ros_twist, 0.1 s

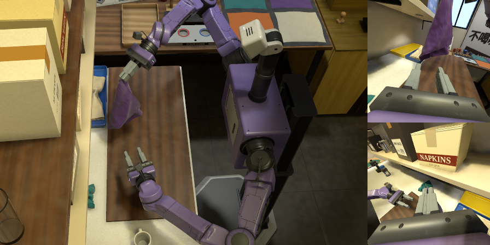R 529 -85 350, 67 64 -37, 69 -72 0, 2. L 512 108 138, 29 -95 -14, -96 -29 0, 40. Base. Camera 494 979 1540, -11 -58 -81, -99 10 6

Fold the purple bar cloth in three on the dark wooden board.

right_twist: {linear: {x: 0.000, y: 0.000, z: 0.000}, angular: {x: 0.00, y: 0.00, z: 0.00}}
right_gripper: {position: 0.004}
left_twist: {linear: {x: 0.000, y: 0.000, z: 0.000}, angular: {x: 0.00, y: 0.00, z: 0.00}}
left_gripper: {position: 0.040}
cmd_vel: {linear: {x: 0.000, y: 0.000}, angular: {z: 0.00}}
